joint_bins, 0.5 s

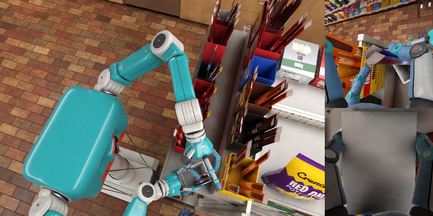R joints 118 50 -103 122 38 -40 52, 482 0 65, 67 55 -50, -17 77 61, 111, tips 0 -63 125, 62 0 125, 0 61 125, -62 0 125. L joints 125 53 -86 90 -66 49 -72, 510 10 251, 50 -59 -64, -76 -64 0, 43, tips 0 28 123, 94 0 111, 0 -28 123, -96 0 109. Torso joints 667. Camera 413 -115 974, -13 37 -92, 95 32 -1

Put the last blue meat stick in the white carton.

128 128 128 128 128 128 128 194 128 128 128 128 128 128 128 128 128 128 128 128 135 139 130 134 135 136 128 86 128 128 128 129 128 128 128 128 128 128 128 128 128
